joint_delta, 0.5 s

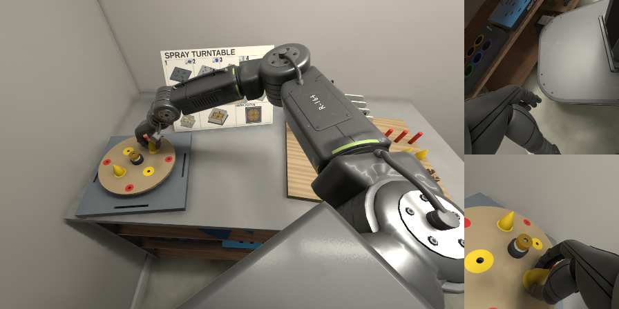R joints 94 26 -112 84 83 -33 21, 600 -29 908, 1 3 -100, 72 69 3, 22, tips 13 22 104, 19 57 105, 5 56 104, -8 35 47, -18 35 43. L joints 13 36 -106 62 -12 -20 65, 110 258 432, -30 35 -89, -57 68 46, 81, tips 13 10 103, 18 -89 104, 3 -90 105, -11 -90 102, -24 -88 86. Torso joints 710. Base. Head -32 52. Camera 117 -40 1373, 52 -33 -79, -53 -85 0

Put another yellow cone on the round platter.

R490497498494492507502485t500508499i499495499m500496499r499501500l500500500 B500500500
